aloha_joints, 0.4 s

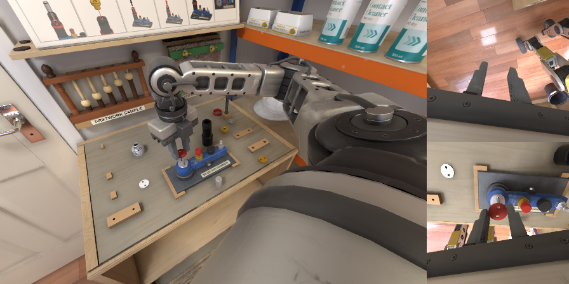R joints 69 61 -67 121 -97 99 57, 372 -242 131, 0 -1 -100, 2 -100 1, 30. L joints 124 80 -105 128 107 -101 4, 310 309 239, 0 0 -100, -71 -70 0, 35. Torso joints 475. Base. Head -49 44. Camera 94 -62 472, 47 -54 -69, -75 -66 0
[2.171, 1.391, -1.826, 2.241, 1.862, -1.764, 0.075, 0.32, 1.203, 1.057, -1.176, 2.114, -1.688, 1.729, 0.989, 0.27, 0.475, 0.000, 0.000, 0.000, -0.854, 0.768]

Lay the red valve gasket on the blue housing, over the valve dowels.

[2.170, 1.390, -1.826, 2.241, 1.862, -1.763, 0.075, 0.32, 1.191, 1.055, -1.179, 2.105, -1.694, 1.717, 1.004, 0.23, 0.475, 0.000, 0.000, 0.000, -0.854, 0.768]
